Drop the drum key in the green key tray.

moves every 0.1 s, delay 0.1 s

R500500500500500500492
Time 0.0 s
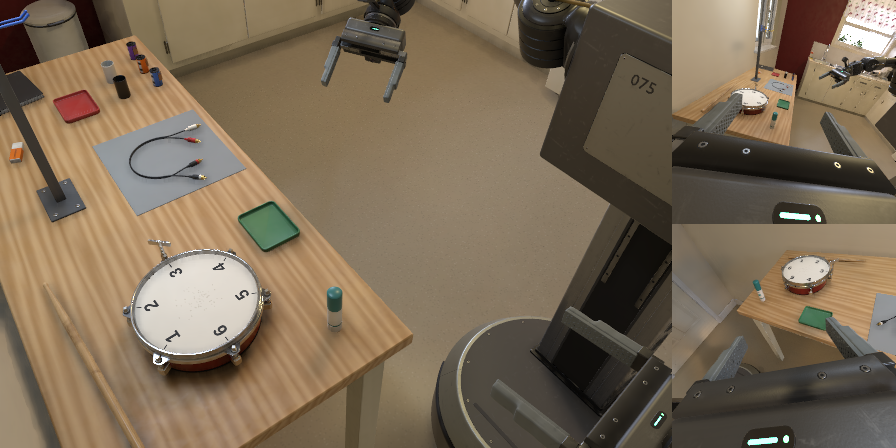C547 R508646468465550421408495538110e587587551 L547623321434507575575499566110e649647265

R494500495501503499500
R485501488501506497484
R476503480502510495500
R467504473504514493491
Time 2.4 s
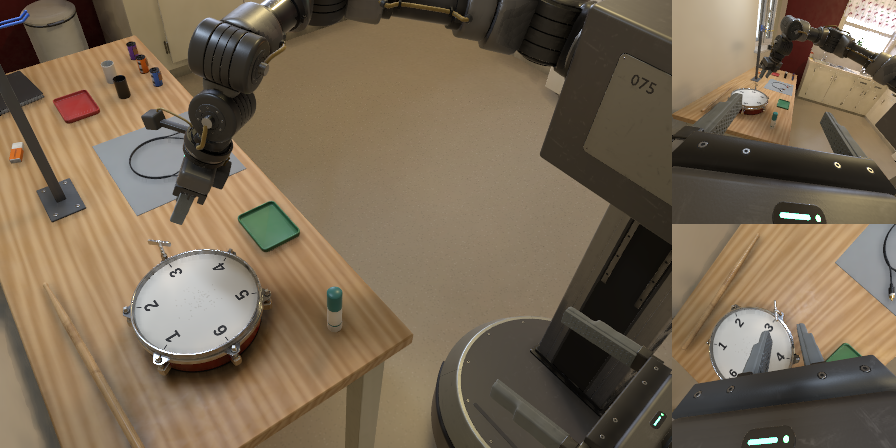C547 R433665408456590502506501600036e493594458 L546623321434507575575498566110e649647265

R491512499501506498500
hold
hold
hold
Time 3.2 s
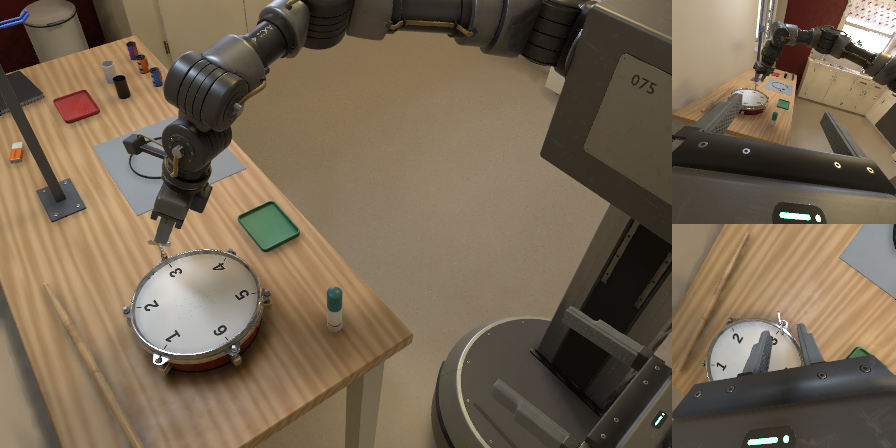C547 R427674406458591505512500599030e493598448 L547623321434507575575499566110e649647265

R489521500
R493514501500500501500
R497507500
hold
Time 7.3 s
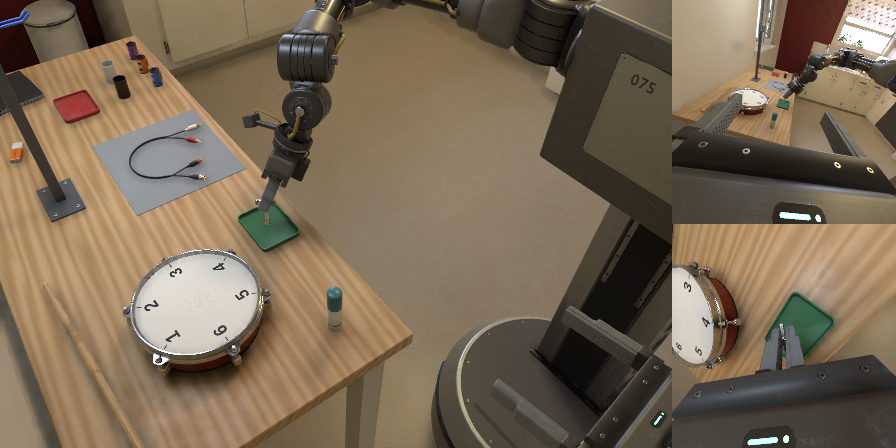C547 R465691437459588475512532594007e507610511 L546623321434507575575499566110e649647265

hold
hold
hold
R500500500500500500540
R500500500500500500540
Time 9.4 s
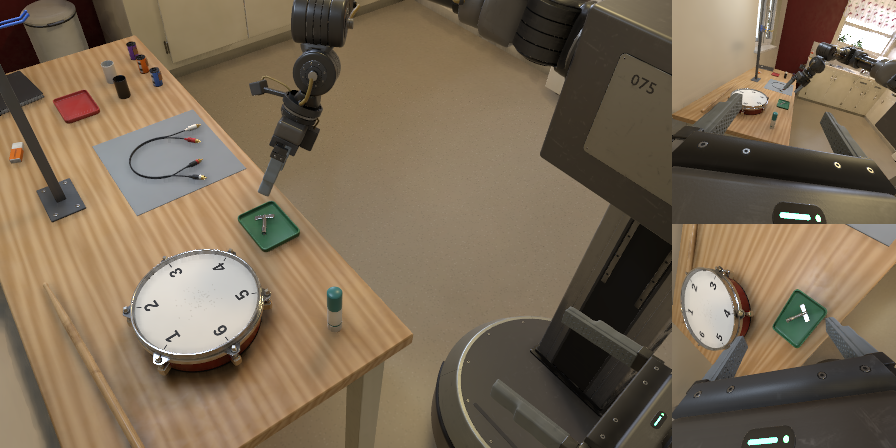C547 R470671440459588475512533594110e511604516 L547623321434507575575499566110e649647265

R500498500
hold
hold
hold
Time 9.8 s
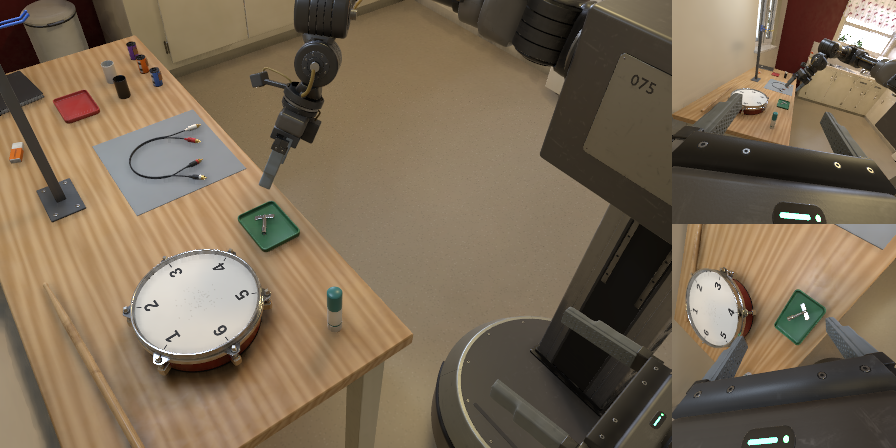C547 R470670440459588475512532594110e511604516 L546623321434507575575499566110e649647265

hold
hold
hold
hold
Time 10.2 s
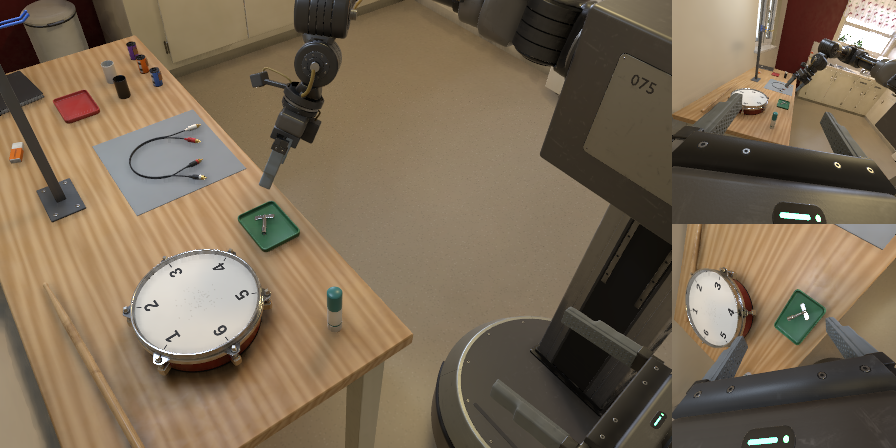C547 R470670440459588475512532594110e511604516 L547623321434507575575499566110e649647265

hold
hold
hold
hold
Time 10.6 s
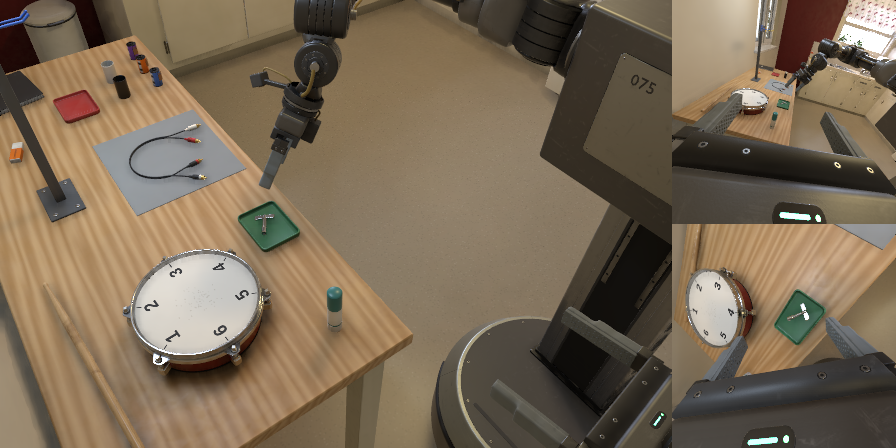C547 R470670440459588475512532594110e511604516 L547623321434507575575499566110e649647265

done
